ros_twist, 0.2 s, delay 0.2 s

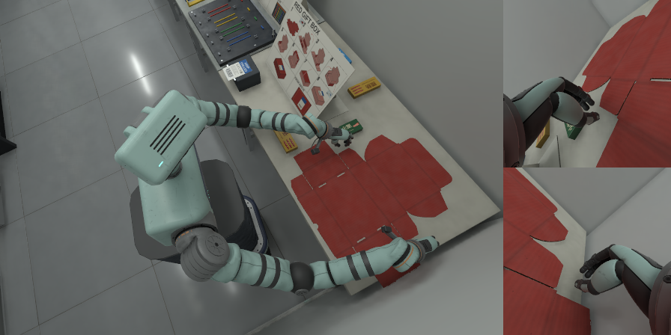R 702 -384 890, 24 -2 -97, 97 -7 24, 14, tips 13 26 105, 18 52 106, 4 52 105. L 622 38 890, 24 -5 -97, -94 22 -25, 14, tips 13 -26 104, 18 -52 106, 3 -52 105. Base. Camera 242 -357 1859, 2 40 -92, 95 -30 -11

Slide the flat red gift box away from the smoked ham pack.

right_twist: {linear: {x: -0.054, y: -0.007, z: -0.023}, angular: {x: 0.00, y: 0.00, z: 0.00}}
right_gripper: {position: 0.014}
right_thumb: {thumb_x: 0.000, thumb_y: 0.000, thumb_z: 0.000}
right_index: {index_x: 0.000, index_y: 0.000, index_z: 0.000}
right_middle: {middle_x: 0.000, middle_y: 0.000, middle_z: 0.000}
left_twist: {linear: {x: -0.044, y: -0.006, z: -0.026}, angular: {x: 0.00, y: 0.00, z: 0.00}}
left_gripper: {position: 0.013}
left_thumb: {thumb_x: 0.000, thumb_y: 0.000, thumb_z: 0.000}
left_index: {index_x: 0.000, index_y: 0.000, index_z: 0.000}
left_middle: {middle_x: 0.000, middle_y: 0.000, middle_z: 0.000}
cmd_vel: {linear: {x: 0.000, y: 0.000}, angular: {z: 0.00}}
